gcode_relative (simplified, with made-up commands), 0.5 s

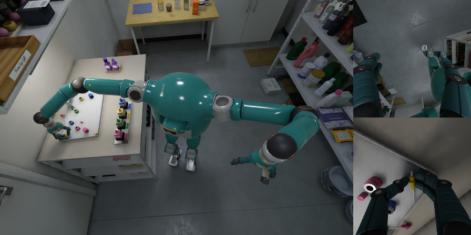R 316 -749 871, 0 -3 -100, 82 -58 2, 10, tips 0 -15 146, 12 12 147, -12 12 147. L 308 388 1193, 0 0 -100, 0 -100 0, 126, tips 0 75 145, 12 -74 147, -12 -74 147. Base. Camera 549 181 1874, -49 -19 -85, -29 96 -5

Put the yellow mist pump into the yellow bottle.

T1 G91 G1 X-0.5 Y0.1 Z37.5 A0.0 B0.0 C0.0 S0.0
